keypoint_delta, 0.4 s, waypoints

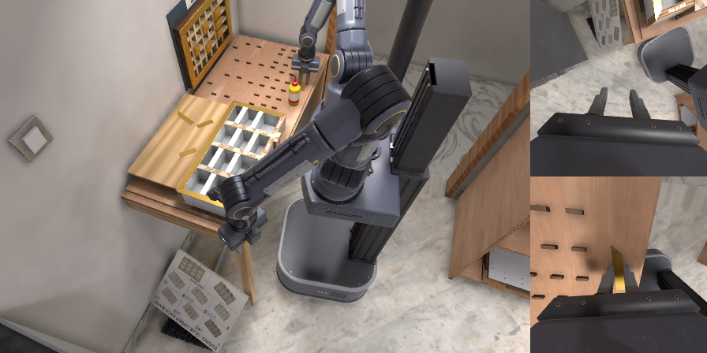R 153 1034 1203, 0 100 0, 98 0 -21, 17. L -61 827 363, 0 100 1, 72 -1 69, 40. Base. Camera 1879, -1 83 56, 100 2 0

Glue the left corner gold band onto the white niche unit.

R488432495506500499494500502 L500500500 B500500500
